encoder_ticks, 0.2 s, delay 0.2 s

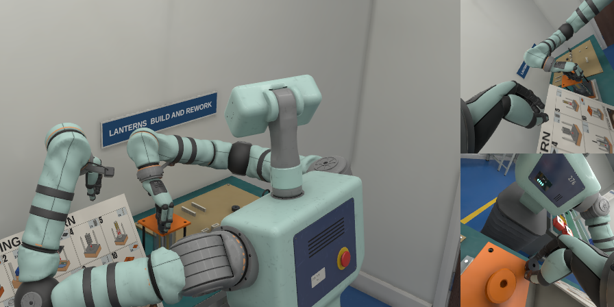R joints 86 29 -53 88 -109 126 58, 407 3 172, 1 0 -100, -93 37 -1, 11, tips 12 22 105, 13 56 106, 6 36 54. L joints 60 52 8 123 139 -132 59, 426 200 324, 10 -14 -98, -58 80 -17, 9, tips 13 -29 105, 18 -50 105, 4 -50 106. Torso joints 201. Base. Camera -573 1013 957, 57 -73 -39, -78 -63 5
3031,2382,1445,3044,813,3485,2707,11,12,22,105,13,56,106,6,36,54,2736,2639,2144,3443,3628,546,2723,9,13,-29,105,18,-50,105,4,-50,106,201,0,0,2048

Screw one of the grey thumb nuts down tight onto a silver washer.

2837,2402,1649,3270,630,3304,3379,0,13,30,103,14,47,103,6,37,53,2733,2636,2143,3442,3626,545,2722,8,13,-29,105,18,-50,105,4,-50,106,202,0,0,2048
